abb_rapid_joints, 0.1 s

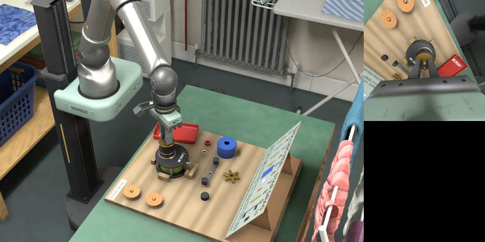R joints 25 22 -9 102 4 56 -94, 463 -258 142, 0 0 -100, -86 52 0, 19. Torso joints 528. Camera 992 -1269 1190, -32 69 -65, 91 42 -1
MoveAbsJ [24.5,22.0,-8.6,102.4,3.9,55.7,-93.6], vmax, fine, tool0;
g_MoveTo 19.4;
Set_torso [527.7];

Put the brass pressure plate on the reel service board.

MoveAbsJ [24.4,20.1,-8.6,99.9,3.4,60.1,-93.1], vmax, fine, tool0;
g_MoveTo 17.0;
